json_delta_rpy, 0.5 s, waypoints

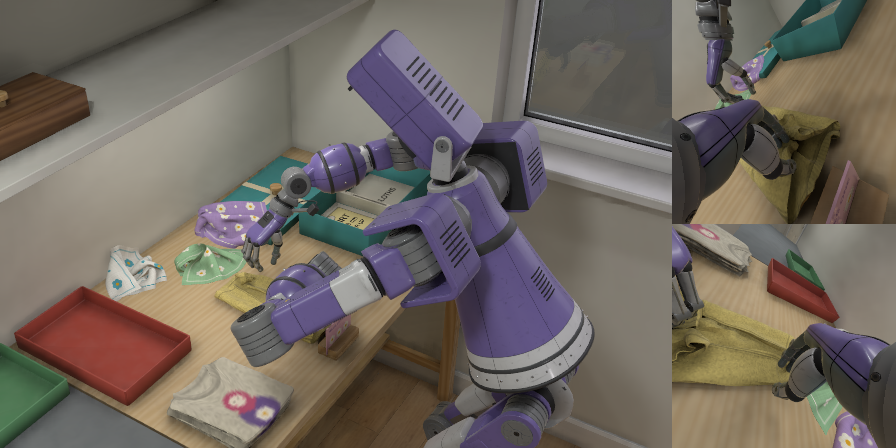R 577 -21 55, 0 0 -100, 40 91 0, 26, tips 15 26 124, 21 67 125, 4 68 125, -13 68 122. L 386 52 32, 1 0 -100, -81 58 0, 28, tips 15 -25 124, 21 -69 125, 4 -68 126, -13 -69 122. Base. Camera -459 1295 1281, 44 -70 -55, -85 -53 0

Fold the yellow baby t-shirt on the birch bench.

{"right": {"position": {"x": -139.5, "y": 0.0, "z": 10.9}, "rotation": {"roll": 0.3, "pitch": 0.5, "yaw": -17.8}, "grip": 0.28, "thumb": {"thumb_x": -0.1, "thumb_y": 0.0, "thumb_z": 0.0}, "index": {"index_x": -0.6, "index_y": 0.1, "index_z": -0.1}, "middle": {"middle_x": 0.0, "middle_y": 0.1, "middle_z": 0.0}, "ring": {"ring_x": 0.0, "ring_y": 0.1, "ring_z": 0.0}}, "left": {"position": {"x": -3.8, "y": 52.9, "z": 19.4}, "rotation": {"roll": -0.3, "pitch": 0.2, "yaw": -9.7}, "thumb": {"thumb_x": -0.1, "thumb_y": -0.1, "thumb_z": 0.0}, "index": {"index_x": 0.0, "index_y": -0.1, "index_z": 0.0}, "middle": {"middle_x": 0.0, "middle_y": -0.2, "middle_z": 0.0}, "ring": {"ring_x": 0.0, "ring_y": -0.1, "ring_z": 0.0}}, "base": {"forward": 0.1, "left": 0.0, "turn_left": 0.0}}
